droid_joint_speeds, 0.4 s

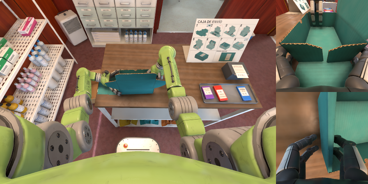R joints -5 3 57 36 51 -117 -45, 563 -105 28, 0 21 -98, -1 98 21, 27, tips 18 -21 146, 18 21 146, -18 22 146, -18 -18 146. L joints 18 17 32 23 106 -123 19, 536 112 27, 0 -93 -37, -100 0 0, 126, tips 19 96 130, 18 -90 136, -18 -89 137, -18 93 135. Torso joints 730. Base. Head 0 63. Camera 99 1 736, 45 0 -89, 0 -100 0

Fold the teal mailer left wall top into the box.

[0.00, 0.01, -0.01, -0.01, 0.00, 0.00, 0.00, 0.76, 0.000, 0.000, 0.000, 0.000, 0.000, 0.000, 0.000, 0.000, 0.000, 0.000, 0.009, 0.000, 0.00, 0.01, -0.01, -0.01, 0.00, 0.00, -0.01, 0.00, 0.000, 0.000, 0.000, 0.000, -0.021, -0.013, 0.000, -0.021, -0.014, 0.000, 0.013, -0.012, 0.001, 0.000, 0.000, 0.000, 0.00, 0.00]
